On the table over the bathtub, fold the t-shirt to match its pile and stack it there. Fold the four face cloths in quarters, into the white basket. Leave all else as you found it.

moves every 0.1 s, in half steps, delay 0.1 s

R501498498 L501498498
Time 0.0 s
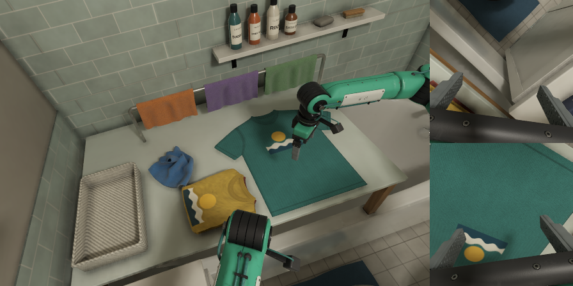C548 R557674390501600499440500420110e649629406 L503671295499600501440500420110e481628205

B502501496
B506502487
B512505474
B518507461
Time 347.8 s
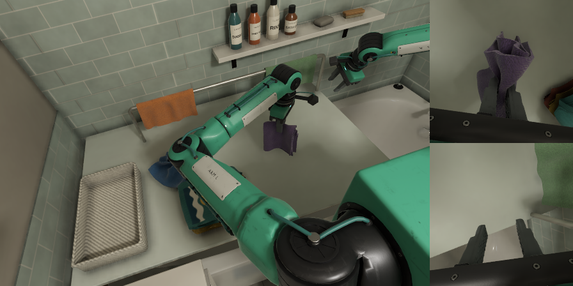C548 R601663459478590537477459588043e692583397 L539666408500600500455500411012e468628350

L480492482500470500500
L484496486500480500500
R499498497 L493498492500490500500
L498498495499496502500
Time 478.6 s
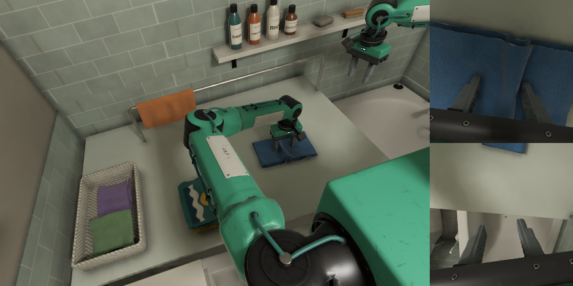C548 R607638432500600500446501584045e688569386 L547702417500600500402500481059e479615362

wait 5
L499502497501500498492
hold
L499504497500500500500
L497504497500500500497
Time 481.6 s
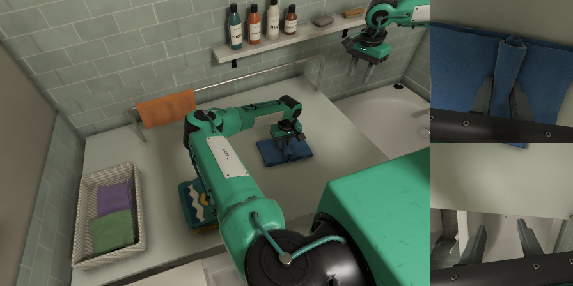C548 R607638432500600500446501584045e688569386 L547702417500600500402500481018e479615362

L497502497500500500495
hold
L499502497500498500492
hold
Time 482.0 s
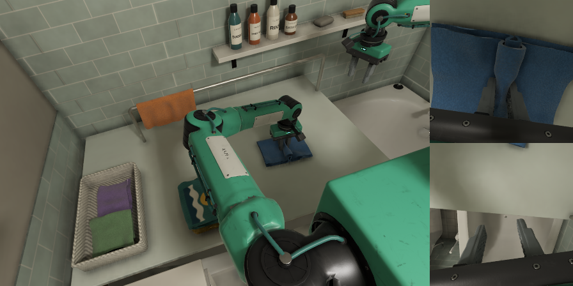C548 R607638432500600499446501584045e688569386 L547702417500600500402500481013e479615362

L499502497500500500500
L499502497500502500494
L499502497500500500494
L501502498500500500494
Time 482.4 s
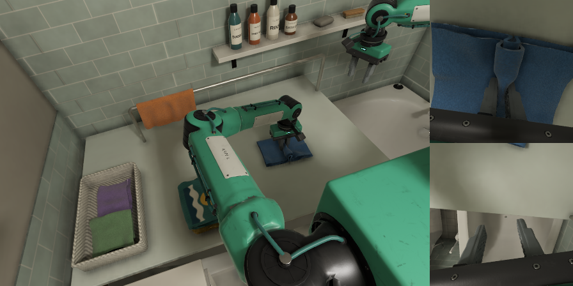C548 R607638432500600500446501584045e688569386 L547702417500600500402500481011e479615362

L501502498500500500494
L500502496500500500495
hold
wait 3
L499482497500498500500
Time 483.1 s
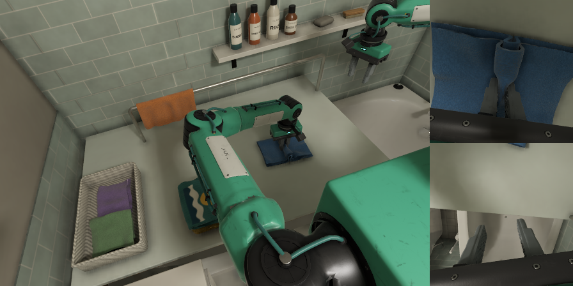C548 R607638432500600499446501584045e688569385 L547702417500600500402500481011e479615362

L499458497498496499500
L497432497498492499500
L493418497500488500500e484454497
L484412497500480500500e482448496
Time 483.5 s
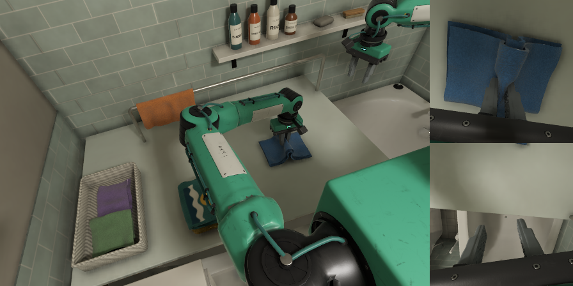C548 R607638432500600499446501584045e688569385 L547690416500600500403500475010e476608362

L472414498500470500500e474452490
L460420497500466500500e465458486
Re494500504 L449428496500466500500e461462480
L441442495501464498500e456472476
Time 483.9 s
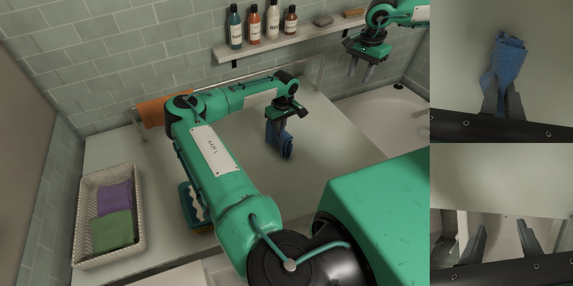C548 R607638432500600499446501584045e688569386 L539673416500600500412500453010e468598358

L433452493501464498500e453478472
R499496497 L425460492501466498500e448482465
L418464491503468499500e444482459
L417470488503470499500e447486458
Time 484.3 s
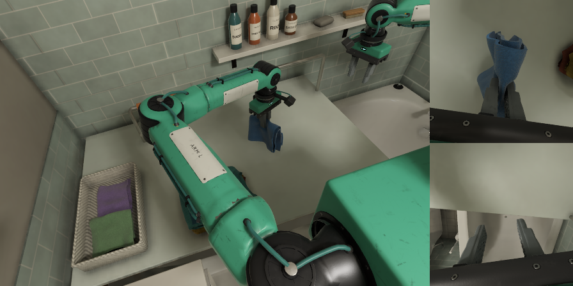C548 R607638432500600499446501584045e688569385 L521663415502600502428503430010e456593350

L415472489503470499500e449486457
L414478487503472499500e450494455
L413478489503472499500e453494454
L413482489503472499500e455498453
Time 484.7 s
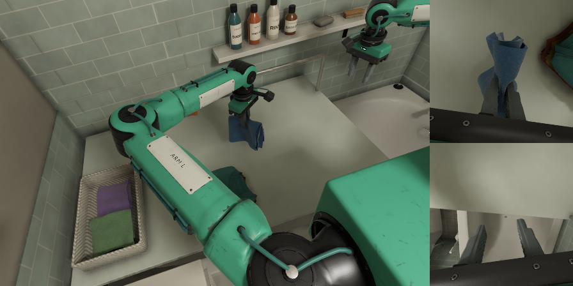C548 R607638432500600499446501584045e688569385 L502658413502600505445505417010e444590340

L414484487503472497500e459500455
L413488489503472497500e462498454
L413490489503472499500e467496456
L413494489503474499500
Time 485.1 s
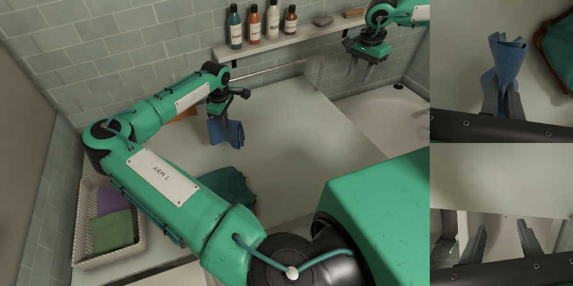C548 R607638432500600499446501584045e688569385 L485656412503600507460508408010e435590329

L412494490503474499500
L411496492504476500500
L411500492506480501500
L413500493506482501500e479506464
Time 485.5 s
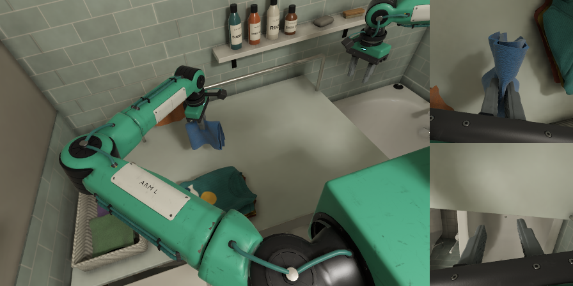C548 R607638432500600499446501584045e688569385 L463656410502599511478511403010e428591319

L413500493506482501500e482504467
L412500495506480501500e484506468
L410502494507480499500e486506469
L412502495506482501500
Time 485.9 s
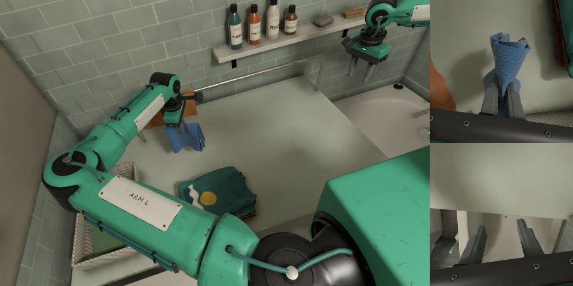C548 R607638432500600499446501584045e688569385 L446656410501599515490515402010e424592311

L412500495506482501500
L412500495506480501500
L412500495506480501500
L413502493506482501500e495504487
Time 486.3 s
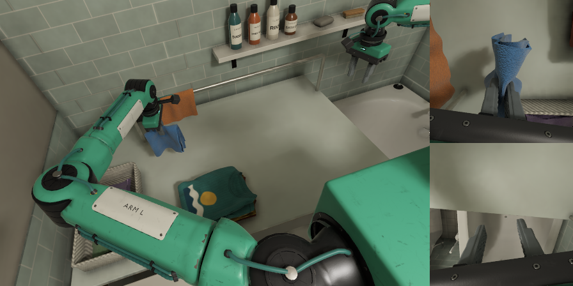C548 R607637432500600500446501584045e688569385 L424657409498598520505520402010e422594306

L412502490506482501500
L412502490508480502500
L412502490508482502500
L413502489508484502500
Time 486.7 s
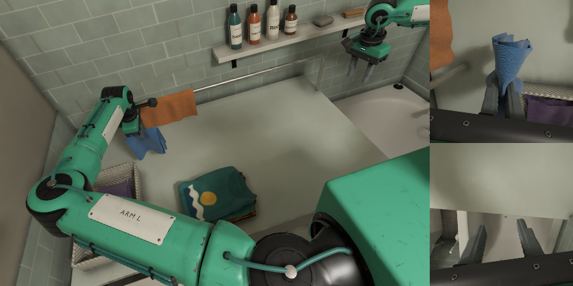C548 R607638432500600500446501584045e688569385 L407658408495597524516524404010e420596302

L414504487508486502500e499506497
L414506487510488502500
L414506487510490502500
L414510485510492502500
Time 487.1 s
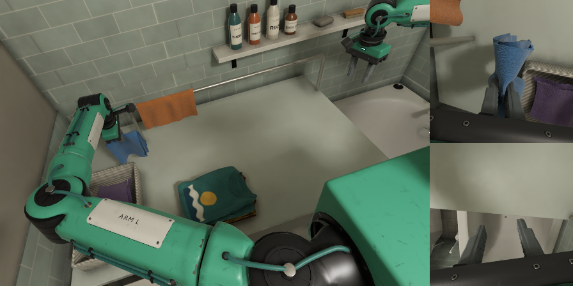C548 R607638432500600500446501584045e688569385 L388660406493595529524530408010e420598300

L417514484511494505500
L421522479513494506500
L430528475515494505500e497520488
L452530476514496504500e497518488
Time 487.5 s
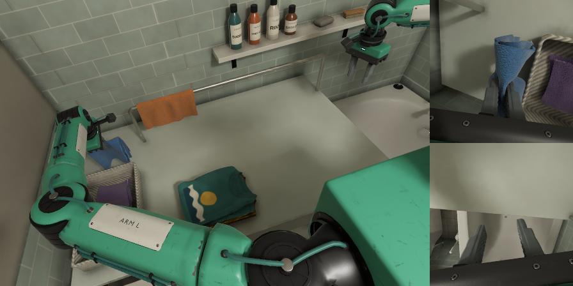C548 R607638432500600500446501584045e688569385 L371665402489592537527539412010e419602299

L473524481511498505500e496514489
Re496500505 L492512490e496510494
Le500510500
L503496499
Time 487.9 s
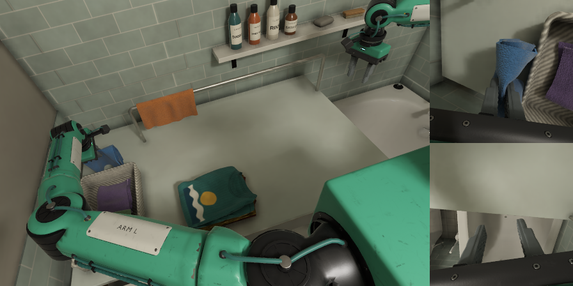C548 R607638432501600499446501584045e688570385 L367669399487590541527543414010e418604296

hold
L503494499503500499500
hold
hold
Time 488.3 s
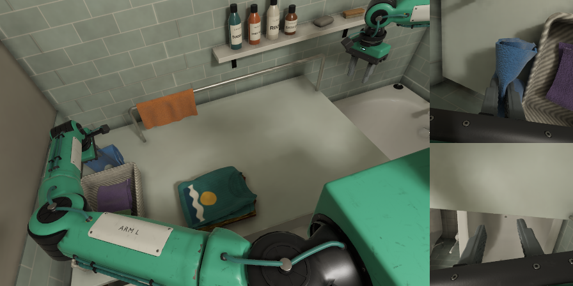C548 R607637432500600500446501584045e688570385 L366669400487590542527543414010e418605295

hold
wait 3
L504500491504500502500
L508504484507500503500
L512506475510498502500
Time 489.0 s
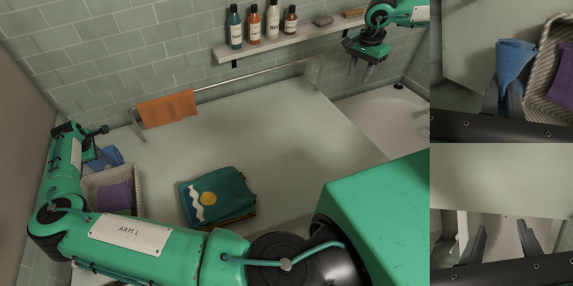C548 R607638432500600499446501584045e688570385 L367669399487589543526545414010e417605292

L513508471513498501500
L514508469514500502500
L514510469514502504500
L513510471514500504500
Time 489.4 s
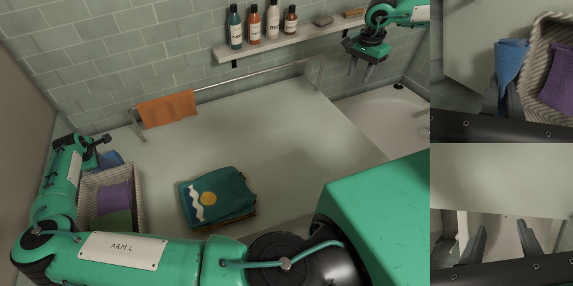C548 R607637432500600500446501584045e688570385 L369672392485585551525553419010e415606280

L513510471514500504500
L512512468512500503500
L512512468510500502500
L512512468510500502500
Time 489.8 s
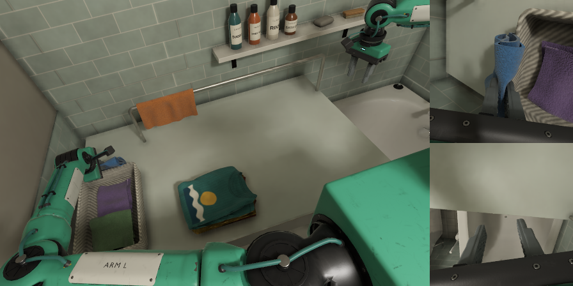C548 R607637432500600499446501584045e688570385 L371675386483580557524560424010e415606270

L512512470509500504500
L512512470509500504500
L512512470510500502500
L511510476508500502500
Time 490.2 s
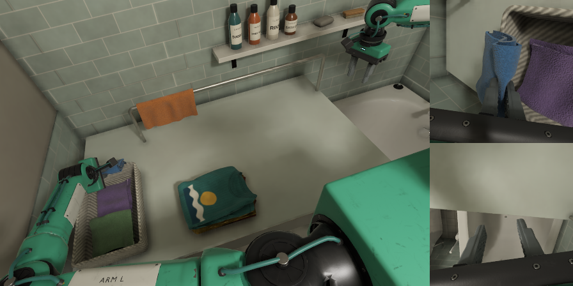C548 R607637432500600500446501584045e687570385 L373678380481576562523565428010e415607262

L509506484
L504502491502500501500
hold
L503496499502500501500
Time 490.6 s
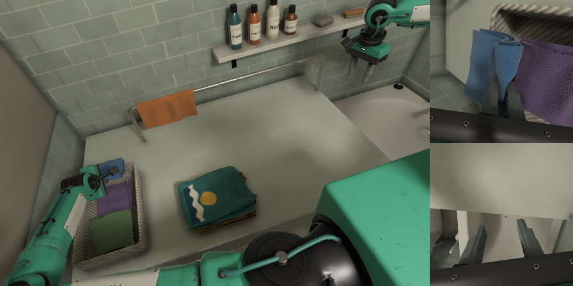C548 R607638432500600500446501584045e687570385 L374680377481574564523567429010e415607260

hold
hold
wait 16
L505498494
L507498485
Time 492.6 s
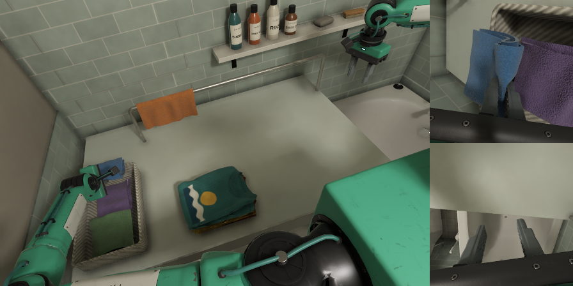C548 R607638432500600500446501584045e687570385 L374680377481574564523567430010e415607259

L508500477
L510500474
L511504472
L511506472
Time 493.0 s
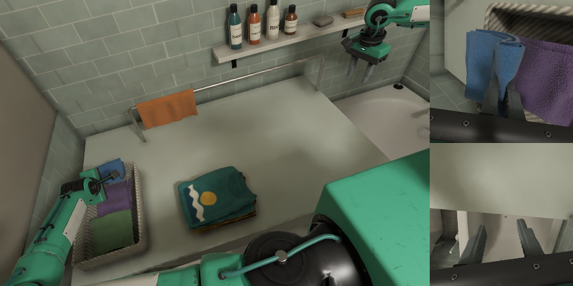C548 R607637432500600500446501584045e687570385 L376681372480574564522567430010e416606255

L510508474
L512506475501500503500
L510508474
L510510474
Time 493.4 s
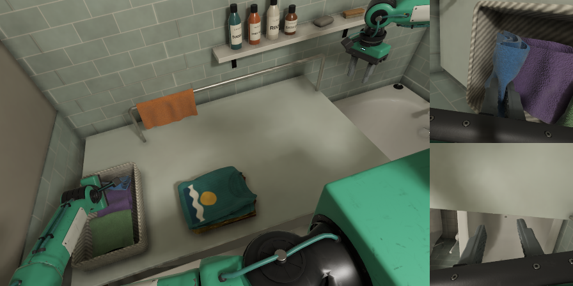C548 R607638432500600500446501584045e687570385 L377683367480574564522567430010e417605250

L511512476
L511512476
L507516479
L505520485
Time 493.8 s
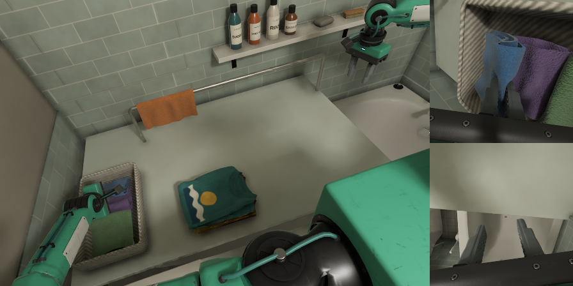C548 R607638432500600500446501584045e687570385 L379686362480574564522568430010e417605247

L504524491500500500500
L503524497
L503518499
L503512499
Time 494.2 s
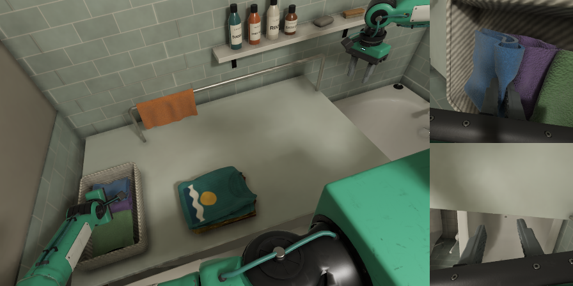C548 R607638432500600500446501584045e687570385 L379692361480574564522567429010e417606248

L503504499
hold
hold
hold
hold
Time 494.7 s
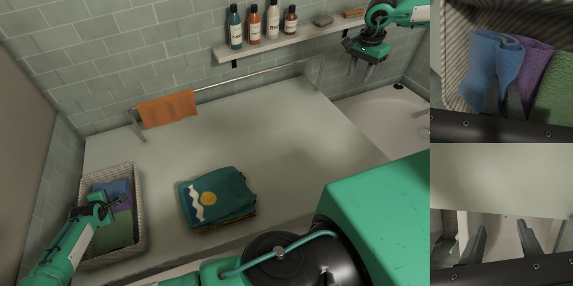C548 R607638432500600500446501584045e687570385 L379693361480574564522567429010e417606249

L504496500
L506496501
hold
hold
L502496501500500500508
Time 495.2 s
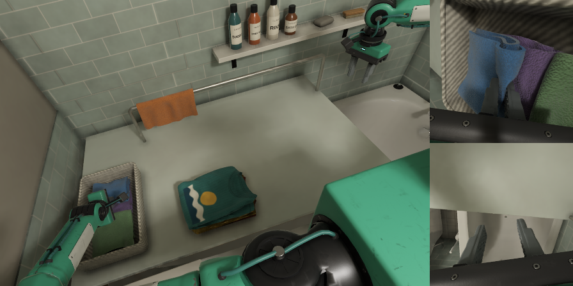C548 R607637432500600500446501584045e687570385 L380693361480574564522567429010e417606249

L501494503500500500511
L500492504
L499490506500500500514
L500488509
